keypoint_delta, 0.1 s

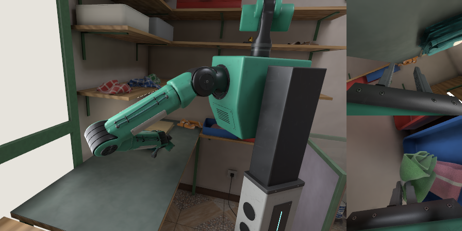R 484 414 1586, 23 60 76, -16 80 -58, 9. L -6 495 1085, 19 48 86, -74 -50 45, 46. Base. Camera 1387, 1 28 96, 100 -5 0

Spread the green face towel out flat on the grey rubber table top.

R499500500499504498501497503 L500500500 B500500500
